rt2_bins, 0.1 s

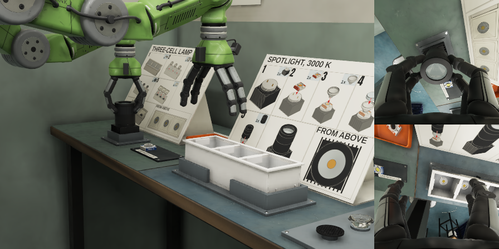R 502 -159 161, 4 3 -100, 17 -98 -3, 126, tips 18 -74 147, 18 74 147, -18 74 147, -18 -74 147. L 499 234 97, -1 0 -100, 90 -44 -1, 41, tips 20 28 146, 18 -29 146, -18 -29 146, -18 28 146. Camera -249 -1058 346, 59 78 -20, 80 -60 1

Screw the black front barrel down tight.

0 128 128 128 128 128 128 0 128 128 128 128 128 128 128 128 128 128 128 128 128 128 128 128 128 129 202 128 135 132 128 120 135 128 120 135 128 136 135
